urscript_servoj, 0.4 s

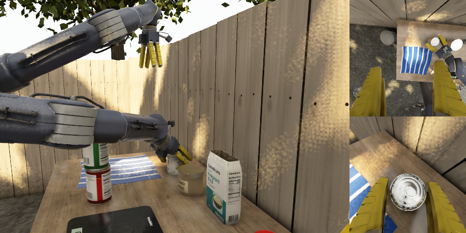R joints 80 -19 -101 49 -114 38 -173, 671 391 47, 35 63 -69, 87 -50 -1, 88. L joints 113 -2 77 72 17 140 80, 550 563 428, 0 0 -100, 51 -86 0, 110. Camera 667 -582 383, -1 99 -16, 100 1 0
servoj([1.3923, -0.3403, -1.7636, 0.8528, -1.9929, 0.6655, -3.0189]) # right
rq_move(53) # right
servoj([1.9712, -0.0289, 1.3442, 1.2627, 0.2954, 2.4460, 1.3950]) # left
rq_move(0) # left

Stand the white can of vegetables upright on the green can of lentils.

servoj([1.3925, -0.3438, -1.7721, 0.8441, -1.9792, 0.6555, -3.0238]) # right
rq_move(148) # right
